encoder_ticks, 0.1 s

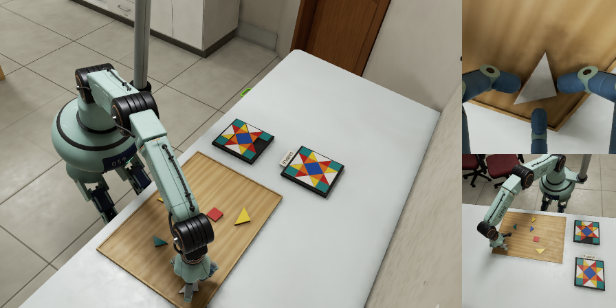R joints 14 53 49 2 68 -23, 627 -157 29, -1 0 -100, 99 16 -1, 41, tips 0 -29 133, 24 14 133, -24 14 133. Torso joints 175. Base. Camera 987 -475 1036, -45 53 -72, 70 71 8
2203,2646,2606,2076,2825,1781,41,0,-29,133,24,14,133,-24,14,133,175,0,0,2048

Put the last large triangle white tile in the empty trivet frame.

2204,2652,2599,2072,2823,1780,41,0,-29,133,24,15,132,-24,14,133,175,0,0,2048
